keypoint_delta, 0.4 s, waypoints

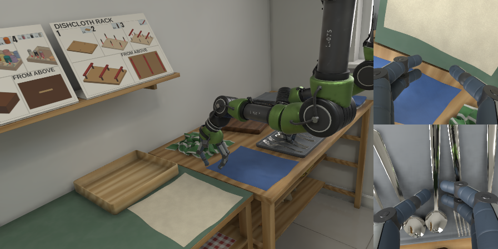R 430 611 1287, -4 100 6, -78 1 -63, 13, tips 0 -16 144, 12 15 146, -12 15 146. L 38 531 980, 0 100 0, -90 0 43, 39, tips 0 29 145, 12 -28 147, -12 -28 147. Base. Camera 635, -4 35 94, 99 12 0

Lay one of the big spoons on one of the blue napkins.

R512501482495498515486499512t500498502i500501501m500501501 L500500500496500502504500498t500500500i500500500m500500500 B500500500
